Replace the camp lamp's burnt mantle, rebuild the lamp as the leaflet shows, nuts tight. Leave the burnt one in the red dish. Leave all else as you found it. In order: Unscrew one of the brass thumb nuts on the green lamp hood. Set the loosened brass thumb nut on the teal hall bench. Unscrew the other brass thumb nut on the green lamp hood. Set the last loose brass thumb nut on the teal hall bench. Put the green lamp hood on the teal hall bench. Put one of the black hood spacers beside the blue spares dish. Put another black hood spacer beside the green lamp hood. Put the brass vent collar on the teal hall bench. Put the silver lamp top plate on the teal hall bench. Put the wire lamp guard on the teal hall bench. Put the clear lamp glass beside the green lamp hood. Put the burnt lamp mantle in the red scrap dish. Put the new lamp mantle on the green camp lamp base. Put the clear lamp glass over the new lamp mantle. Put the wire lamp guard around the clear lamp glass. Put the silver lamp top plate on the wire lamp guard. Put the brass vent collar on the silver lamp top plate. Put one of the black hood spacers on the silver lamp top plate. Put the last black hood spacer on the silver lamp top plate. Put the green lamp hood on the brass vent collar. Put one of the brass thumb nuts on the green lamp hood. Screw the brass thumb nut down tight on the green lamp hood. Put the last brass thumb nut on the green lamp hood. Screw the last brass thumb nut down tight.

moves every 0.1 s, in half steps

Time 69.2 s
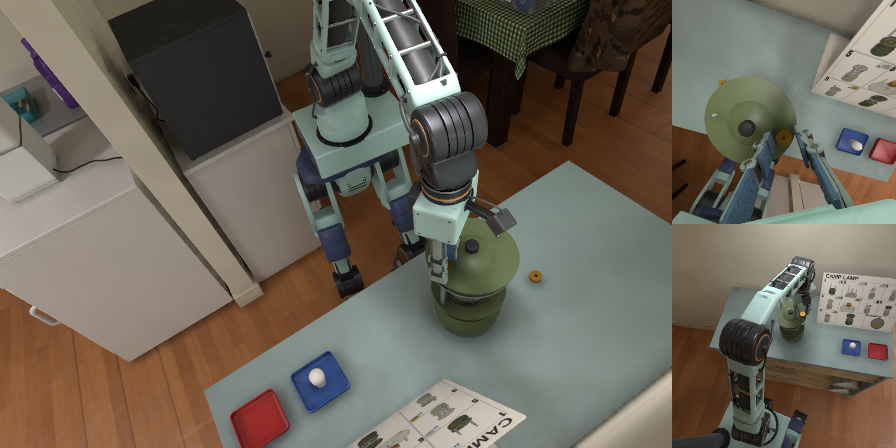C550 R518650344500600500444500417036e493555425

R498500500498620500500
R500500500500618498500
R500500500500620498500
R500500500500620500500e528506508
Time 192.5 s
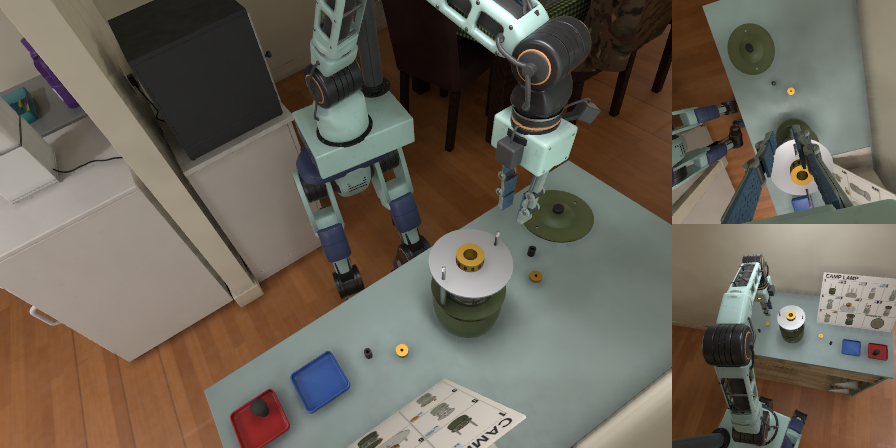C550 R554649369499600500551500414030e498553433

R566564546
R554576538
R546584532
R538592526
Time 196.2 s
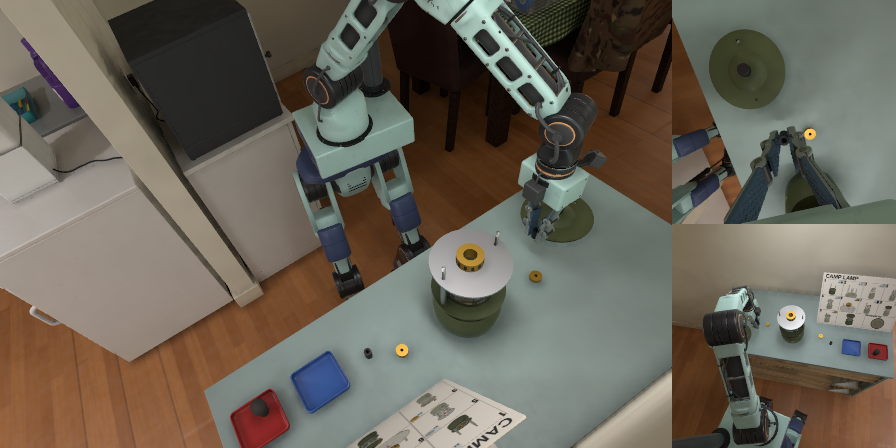C550 R570685381500600499550499414015e515565426

R480394488
R474398482
R464402476
R458408472
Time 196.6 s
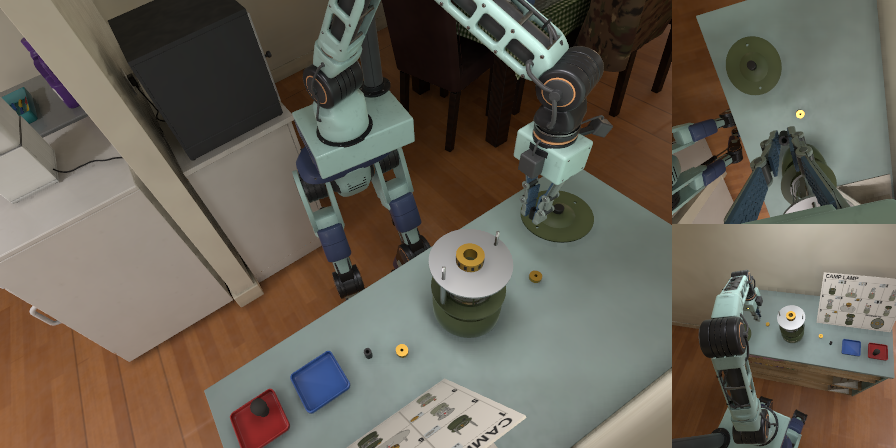C550 R565665378500600500551499414015e505557431

R448416464
R440424458
R430432452
R426444450
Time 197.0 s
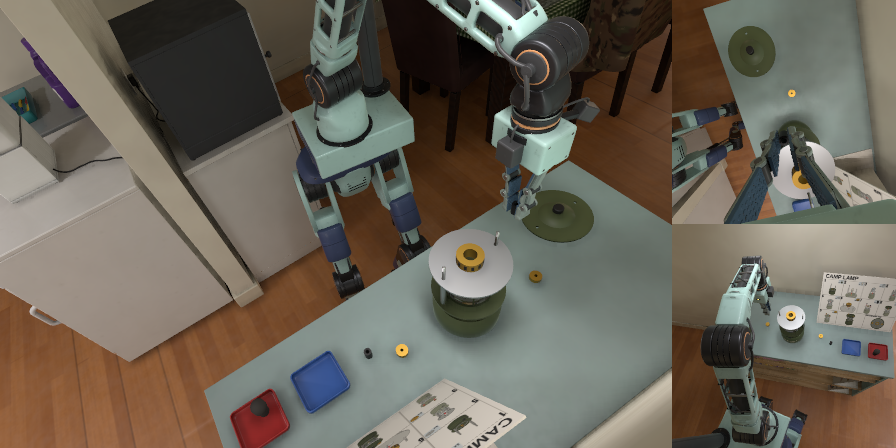C550 R550647367501600500551499414015e497553433

R420456448
R418466444
R414478441
R412488439500500502500
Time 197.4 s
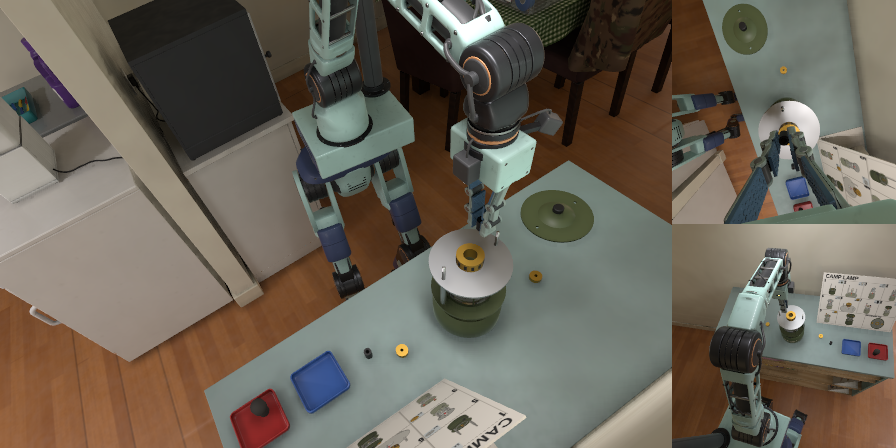C550 R532640355501600500551500414015e491552431

R416502443
R424512448
R446518462
R468522478
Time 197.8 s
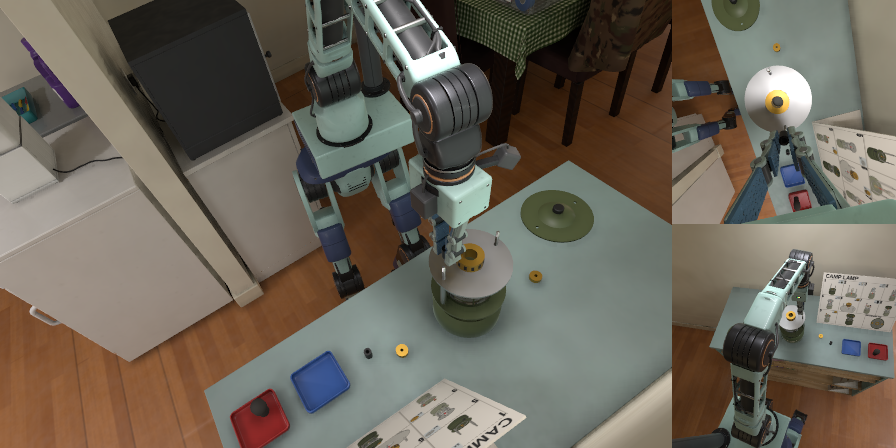C550 R518643345500600500551500414015e487554426

R486524490
R496524498
R500516500
hold
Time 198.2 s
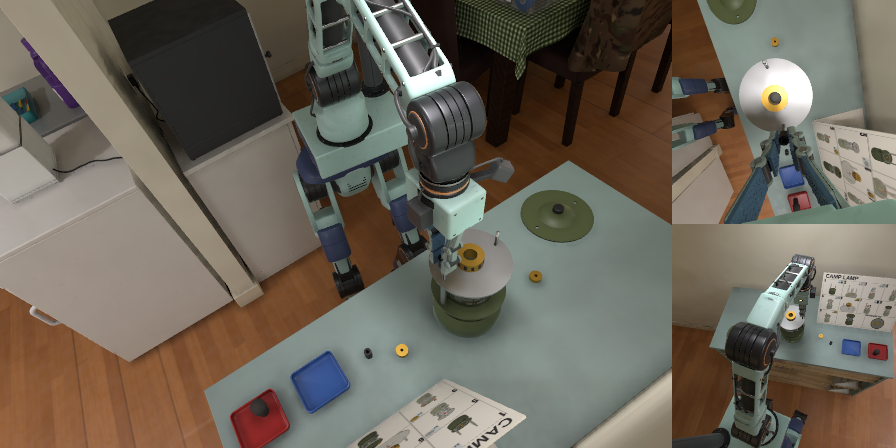C550 R517647344500600500551500414015e487554425

hold
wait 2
R500504502
R502510502
R502512502
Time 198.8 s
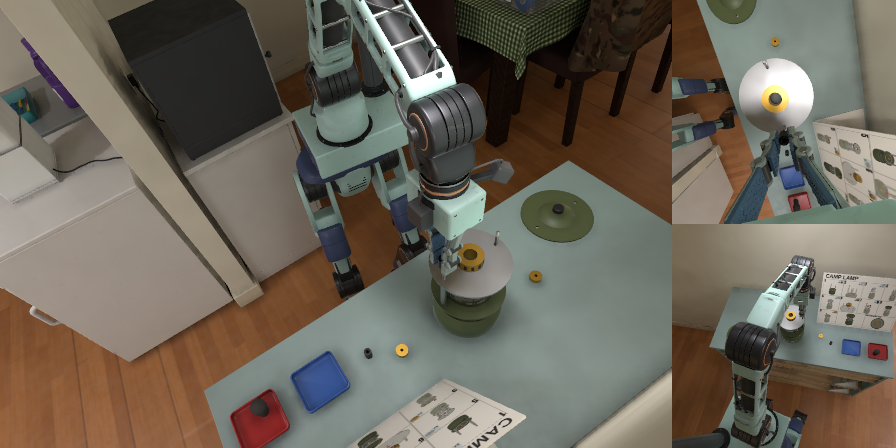C550 R518648345500600500551500414015e487554424

R500512500
R500508500
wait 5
R500500502
hold
hold
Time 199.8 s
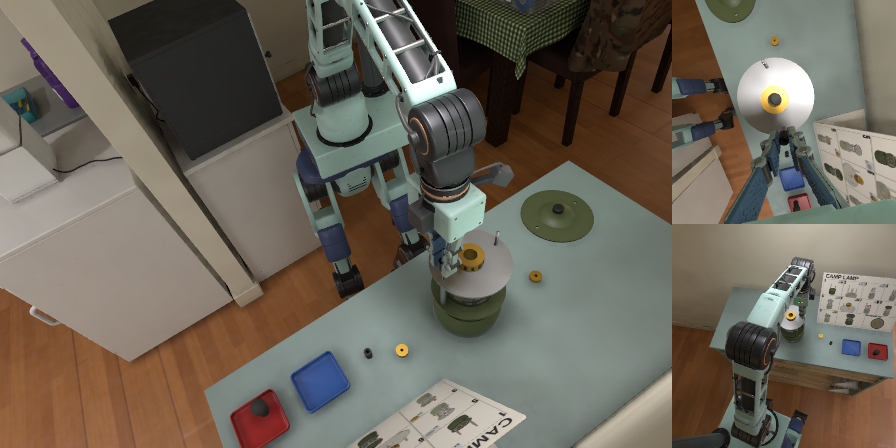C550 R518649344500600500551500414015e487555424

R500512502
R502526502
R502536502
R500536502
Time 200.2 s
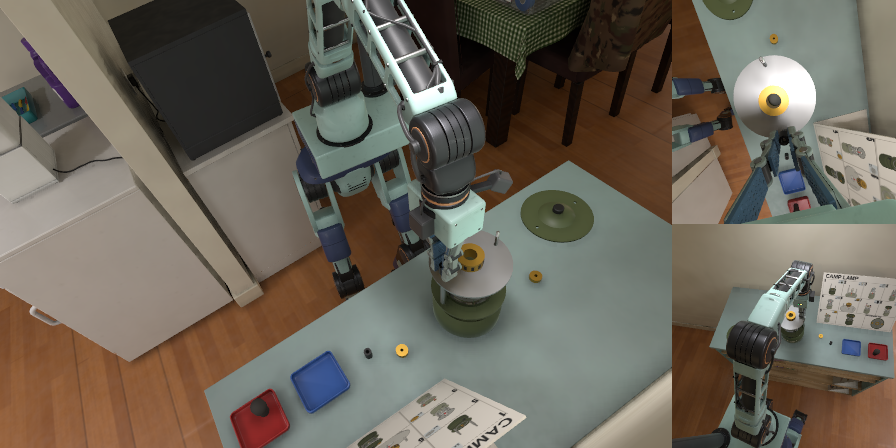C550 R518654345500600499551499414015e488555423

R500526502
R500516502
R500508502e508504498
hold
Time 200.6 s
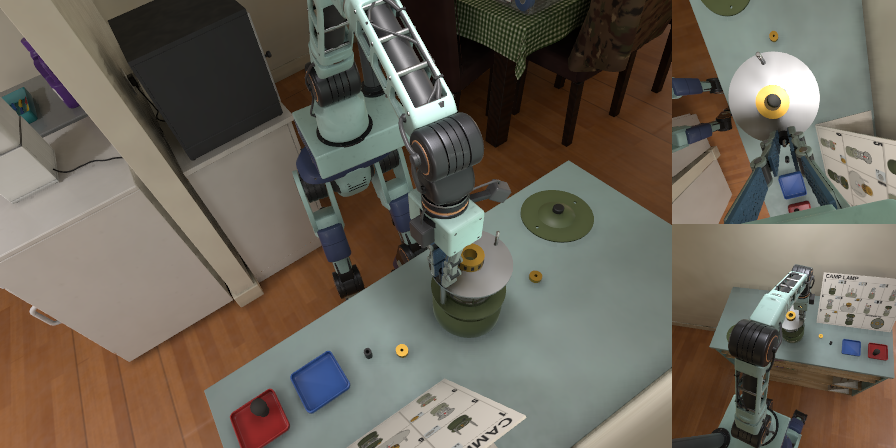C550 R518658345500600500551500414015e489556422

hold
hold
R500500502500500500515
hold
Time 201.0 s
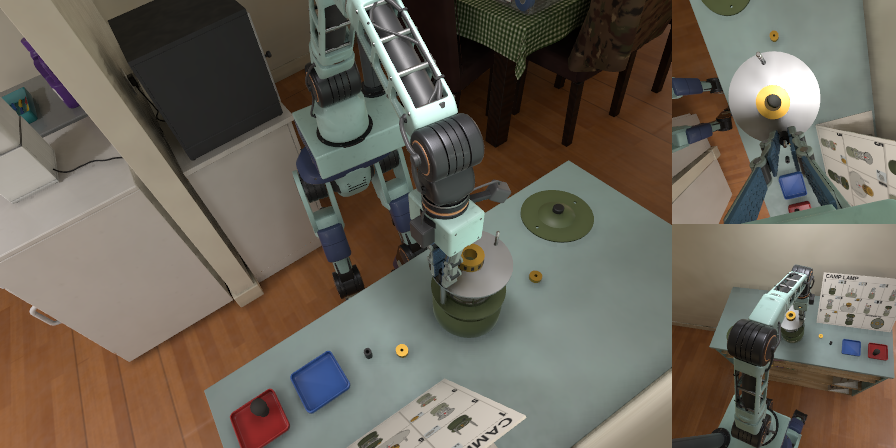C550 R518658345500600500551500414020e489556422

R500500500
hold
R500492498
R500478500
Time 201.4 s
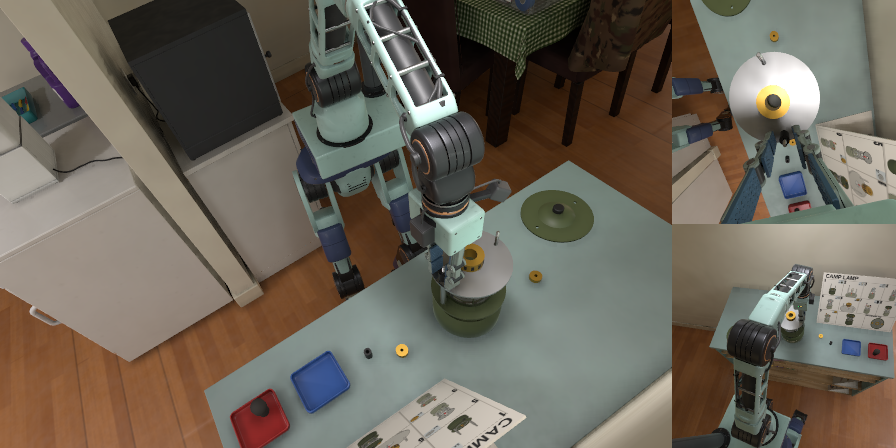C550 R518657345500600500551500414030e489556422

R500460500
R500442500
R496446498
R490466498
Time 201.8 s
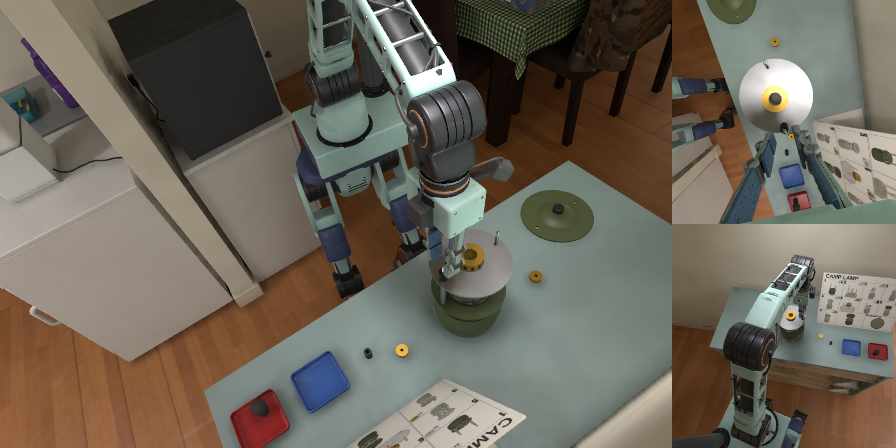C550 R517646345500600499551499414030e488554425

R476496492
R456524484
R440550478
R430566476
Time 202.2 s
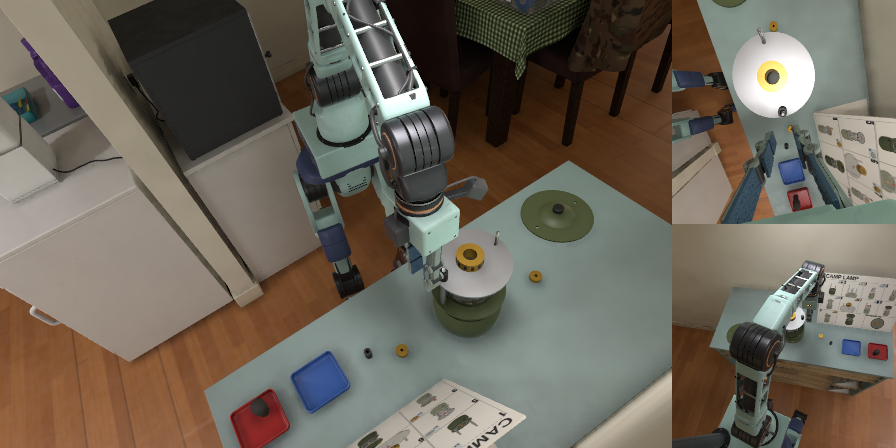C550 R507653341500600500551500414030e486555423

R428572476
R428576476
R430580476500498500500
R434582476
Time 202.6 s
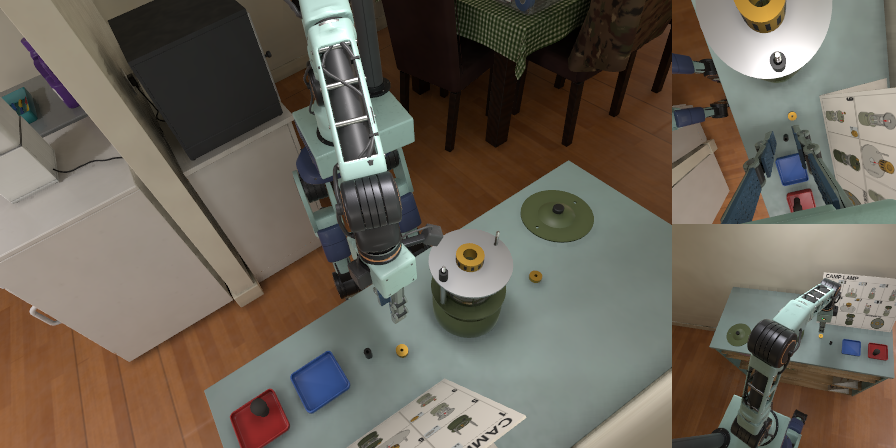C550 R492670335500600500551500414030e482560415

R438584478
R442586480
R450586482
R460582486
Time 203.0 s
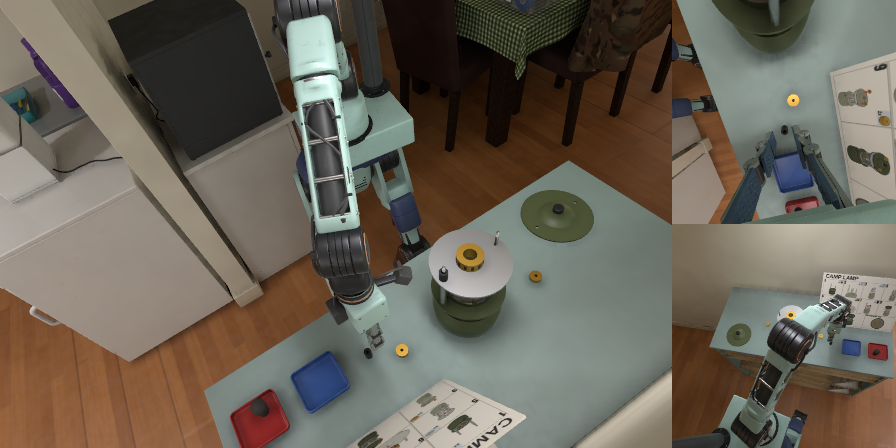C550 R480689331501600501551500414030e477567405

R474568492
R488544496
R496524500e508510490
hold
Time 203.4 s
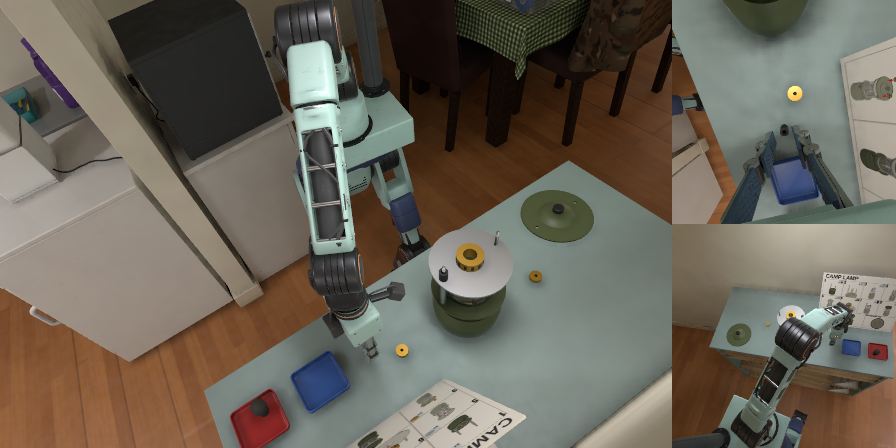C550 R477697330500600500551500414030e476572400

hold
hold
hold
R502512498
R502524498
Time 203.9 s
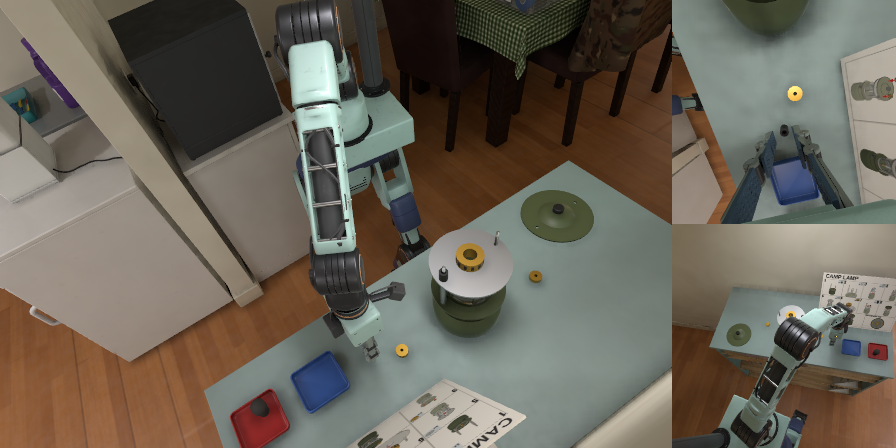C550 R477697330500600500551500414030e477573399

R500532498
R500532500
R500526500
R500516500
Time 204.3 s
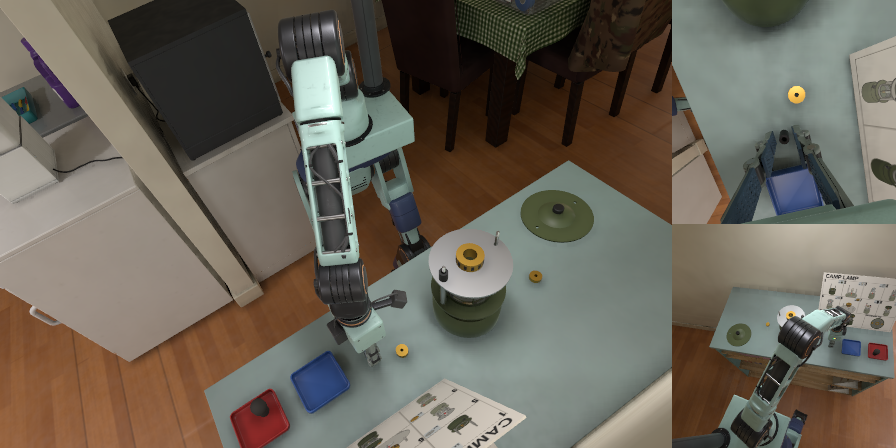C550 R478705330500600500551500414030e477576396

R500506500
hold
R500500500500500500482
hold
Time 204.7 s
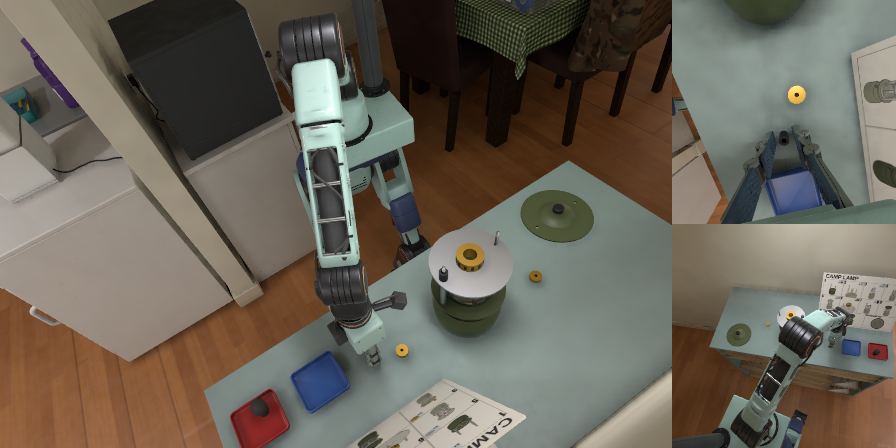C550 R478705330500600500551500414030e477576396

hold
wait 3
R500500500500500500496
hold
hold
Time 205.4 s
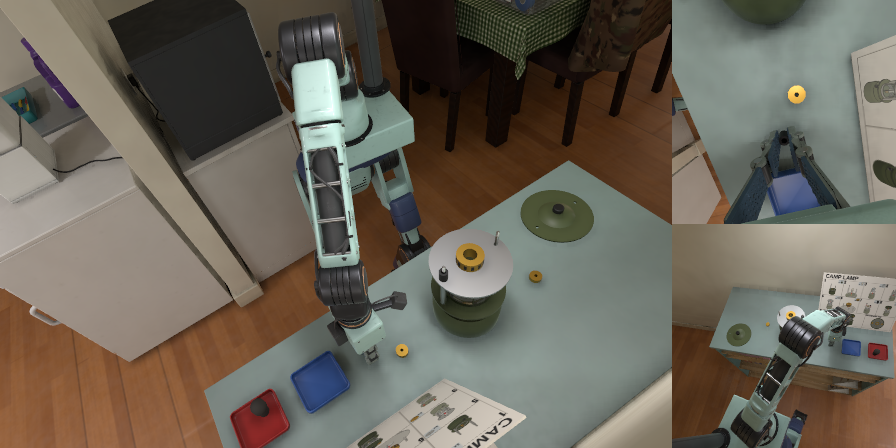C550 R478706330500600500551500414015e477577396

R500484500
R502464500
R504436502
R506414504
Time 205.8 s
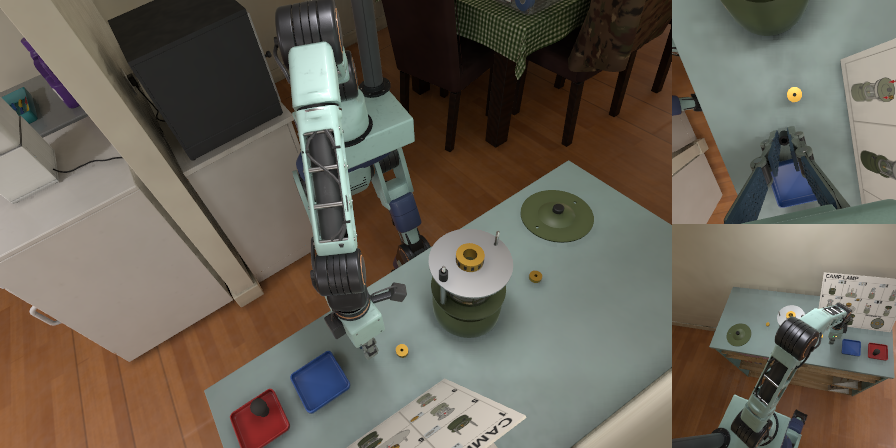C550 R478698330500600500551500414015e477573399

R512398506
R520394508
R528394512
R536398516
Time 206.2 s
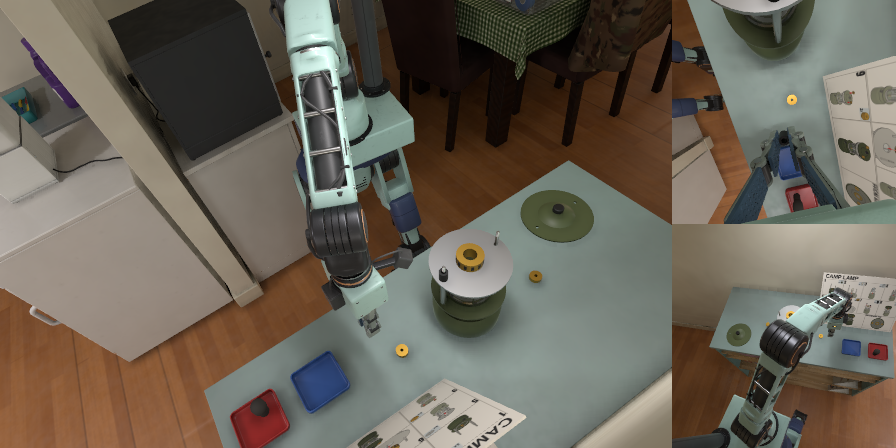C550 R483673332500600499551499414015e477563410

R546404520
R554408524
R562418528
R572424532
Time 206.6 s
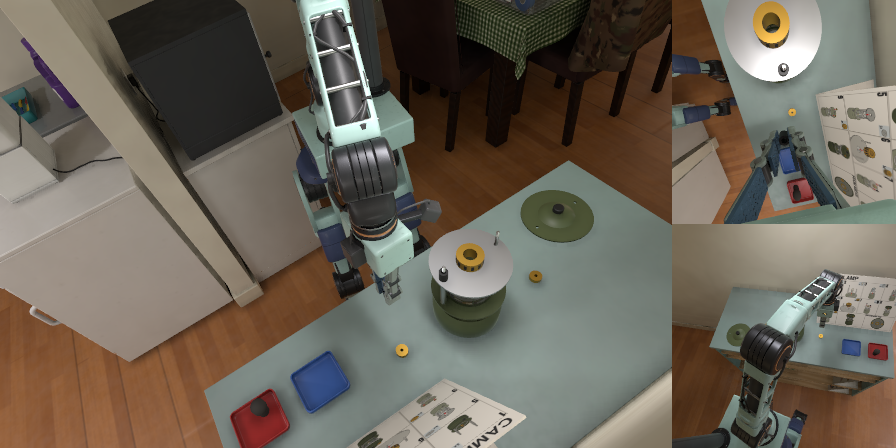C550 R493655337500600499552499414015e480556420

R582436536
R590446539
R592458541
R594466541
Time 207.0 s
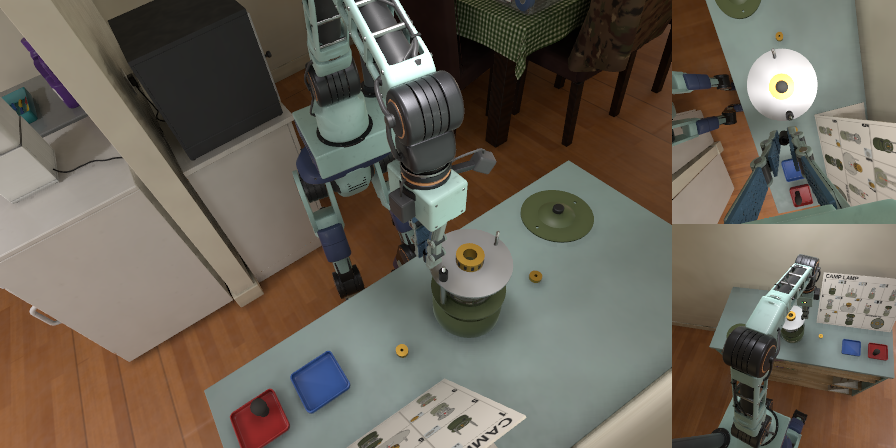C550 R514642347500600500552500414015e484553427

R600476543
R600488543
R596500541e534502512
R588510539
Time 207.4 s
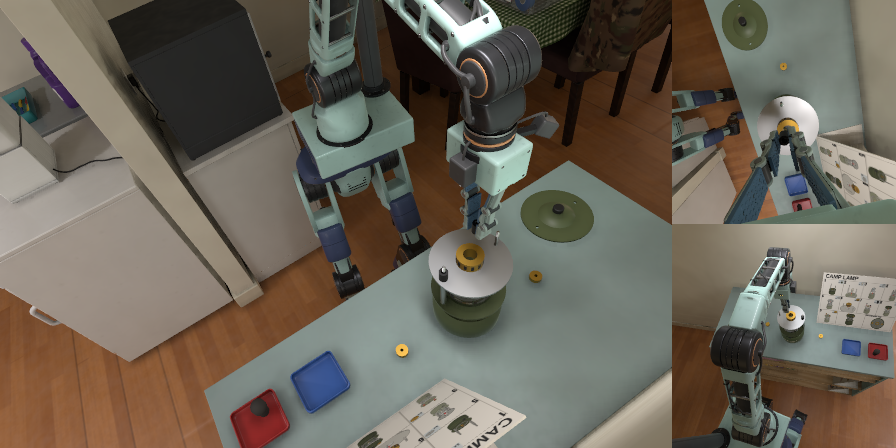C550 R535640356500600500552500414015e491552431

R568518528
R540522516
R518524508
R506522504
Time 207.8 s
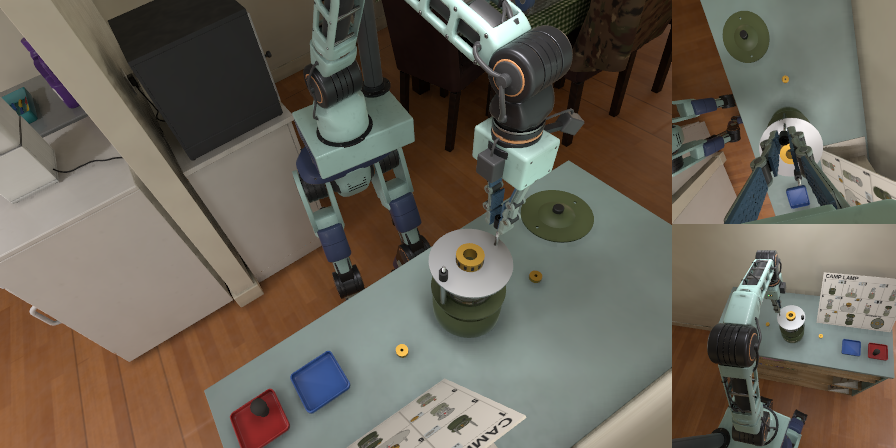C550 R543644360500600500552500414015e495553431

R500514500
hold
hold
R500500500
R500502500
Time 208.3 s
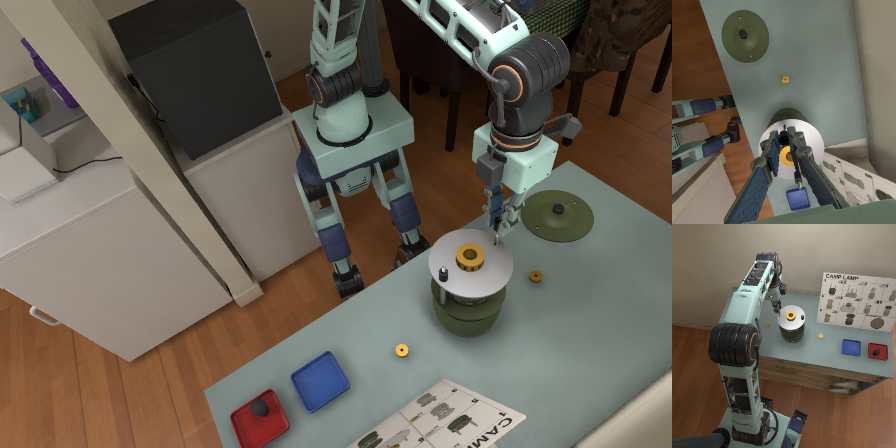C550 R543646360500600500552500414015e495554430

R500506500
R498512500
R500514500
R500512500
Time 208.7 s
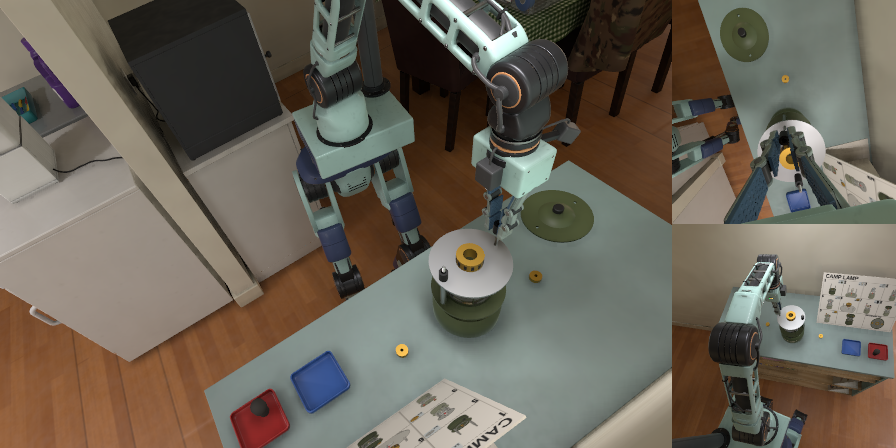C550 R543649360500600500552500414015e495554430

R500508500
hold
hold
hold
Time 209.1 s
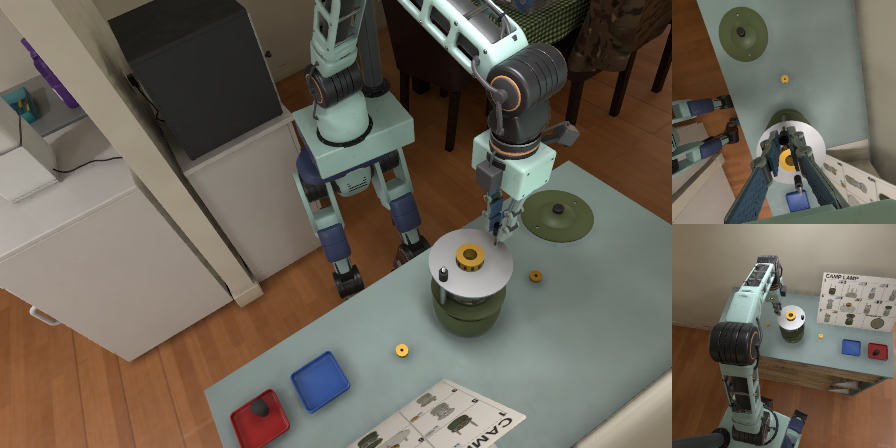C550 R543650360500600500552500414015e495554430

R500512502
R500526502
R500534500
R500536500
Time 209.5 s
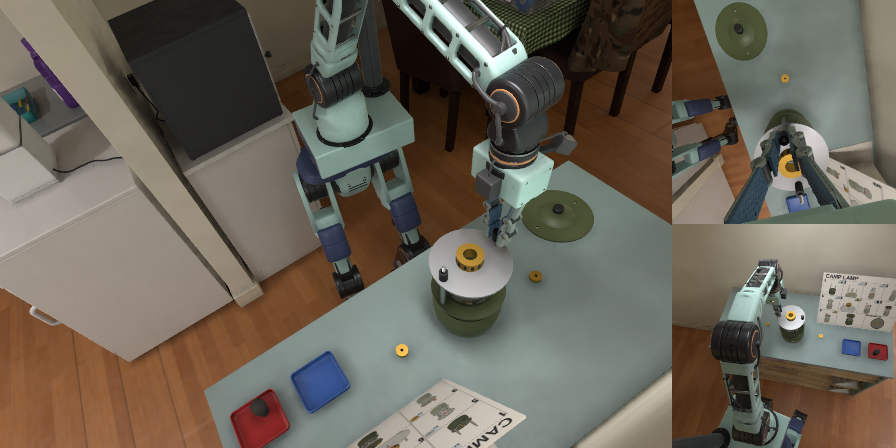C550 R543654360500600500552500414015e496555428

R500528502
R500516502
R500506502
hold
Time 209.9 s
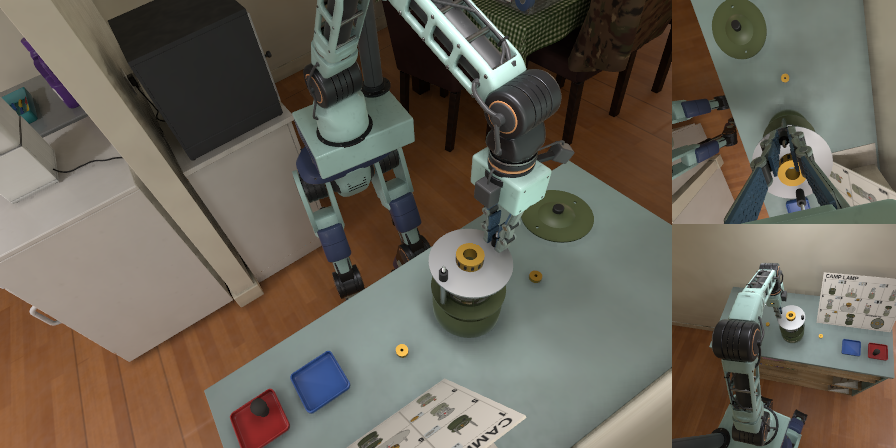C550 R543658360500600500551500414015e496555427

hold
hold
R500500500500500500515
hold
hold
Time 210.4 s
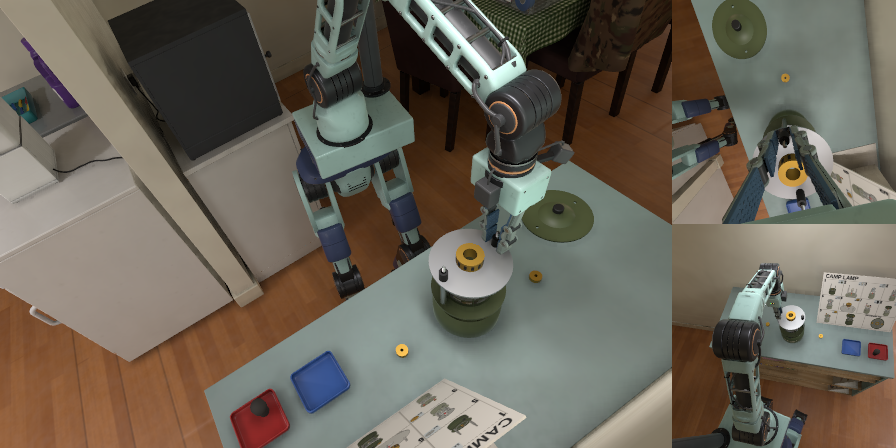C550 R543658360500600500551500414029e497555427

hold
hold
hold
R500492500
R500478500
